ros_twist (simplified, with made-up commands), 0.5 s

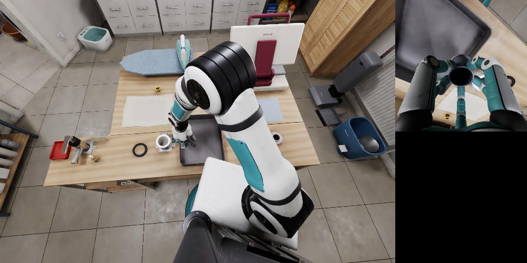R 299 377 171, 0 -1 -100, 0 100 -1, 47, tips 0 -31 146, 30 -10 146, 19 26 146, -19 26 146, -30 -10 146. Base. Head 17 65. Camera -1 207 1008, 40 12 -91, 29 -96 0

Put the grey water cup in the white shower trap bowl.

twist: {linear: {x: -0.036, y: 0.221, z: 0.000}, angular: {x: 0.00, y: 0.00, z: 0.00}}
gripper: {position: 0.033}
thumb: {thumb_x: 0.000, thumb_y: 0.000, thumb_z: 0.000}
index: {index_x: 0.000, index_y: 0.000, index_z: 0.000}
middle: {middle_x: 0.000, middle_y: 0.000, middle_z: 0.000}
ring: {ring_x: 0.000, ring_y: 0.000, ring_z: 0.000}
little: {little_x: 0.000, little_y: 0.000, little_z: 0.000}
cmd_vel: {linear: {x: 0.000, y: 0.000}, angular: {z: 0.000}}
head: {pan: 0.00, tilt: 0.00}
